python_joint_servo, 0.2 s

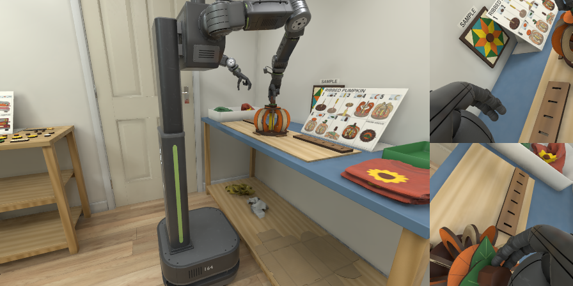R joints 99 13 -124 89 101 -44 -2, 485 -1 1006, -12 -36 -93, 30 88 -38, 25, tips 13 21 104, 20 58 105, 5 58 105, -8 34 48, -18 34 44. L joints 107 81 -124 108 95 -36 -12, 482 348 1061, 0 0 -100, -83 56 0, 58, tips 13 -4 105, 20 -74 105, 5 -75 105, -9 -34 55, -18 -33 50. Torso joints 861. Base. Camera -242 -980 1088, 34 90 -28, 94 -35 -1
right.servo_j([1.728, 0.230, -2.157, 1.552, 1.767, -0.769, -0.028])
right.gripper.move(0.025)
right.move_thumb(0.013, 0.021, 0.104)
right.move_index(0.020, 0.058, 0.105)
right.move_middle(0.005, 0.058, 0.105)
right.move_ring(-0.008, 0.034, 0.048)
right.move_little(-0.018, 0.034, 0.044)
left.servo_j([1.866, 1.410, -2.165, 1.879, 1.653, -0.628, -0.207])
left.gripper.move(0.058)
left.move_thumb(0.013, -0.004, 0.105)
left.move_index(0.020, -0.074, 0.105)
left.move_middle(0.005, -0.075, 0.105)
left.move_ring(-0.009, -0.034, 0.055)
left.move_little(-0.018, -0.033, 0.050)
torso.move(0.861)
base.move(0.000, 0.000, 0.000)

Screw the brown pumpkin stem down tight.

right.servo_j([1.763, 0.225, -2.193, 1.617, 1.552, -0.789, 0.746])
right.gripper.move(0.010)
right.move_thumb(0.014, 0.036, 0.100)
right.move_index(0.019, 0.049, 0.103)
right.move_middle(0.005, 0.051, 0.103)
right.move_little(-0.018, 0.035, 0.043)
left.servo_j([1.867, 1.409, -2.165, 1.880, 1.651, -0.628, -0.203])
left.move_thumb(0.013, -0.003, 0.105)
left.move_little(-0.018, -0.032, 0.049)
